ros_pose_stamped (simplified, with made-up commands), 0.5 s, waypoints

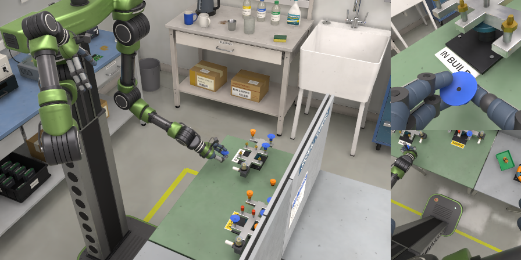R 233 -232 1605, 32 22 -92, 47 -88 -5, 126, tips 0 -75 146, 12 74 147, -12 74 147. L 465 329 919, 42 73 -54, 72 -63 -29, 11, tips 0 20 145, 12 -12 148, -12 -5 147. Base. Camera 1125 -1133 2285, -39 70 -61, 88 47 -3
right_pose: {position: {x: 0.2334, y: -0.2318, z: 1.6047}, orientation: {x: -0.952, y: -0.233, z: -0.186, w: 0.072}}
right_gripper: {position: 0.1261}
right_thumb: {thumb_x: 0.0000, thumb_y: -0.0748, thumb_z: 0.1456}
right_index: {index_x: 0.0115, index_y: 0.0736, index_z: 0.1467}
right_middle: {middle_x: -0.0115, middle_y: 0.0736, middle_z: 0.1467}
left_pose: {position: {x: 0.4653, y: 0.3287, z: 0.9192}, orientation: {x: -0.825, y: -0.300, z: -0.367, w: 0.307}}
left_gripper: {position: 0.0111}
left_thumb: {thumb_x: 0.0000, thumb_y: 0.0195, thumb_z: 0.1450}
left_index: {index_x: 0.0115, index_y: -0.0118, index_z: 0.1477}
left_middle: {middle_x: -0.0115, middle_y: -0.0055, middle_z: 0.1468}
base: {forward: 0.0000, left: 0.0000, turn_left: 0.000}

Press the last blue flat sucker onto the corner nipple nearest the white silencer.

right_pose: {position: {x: 0.2340, y: -0.2318, z: 1.6045}, orientation: {x: -0.952, y: -0.233, z: -0.187, w: 0.072}}
left_pose: {position: {x: 0.5294, y: 0.3346, z: 0.9852}, orientation: {x: -0.847, y: -0.118, z: -0.442, w: 0.272}}
left_gripper: {position: 0.0000}
left_thumb: {thumb_x: 0.0000, thumb_y: 0.0118, thumb_z: 0.1427}
left_index: {index_x: 0.0115, index_y: -0.0020, index_z: 0.1438}
left_middle: {middle_x: -0.0115, middle_y: 0.0023, middle_z: 0.1437}
base: {forward: 0.0002, left: 0.0000, turn_left: 0.000}
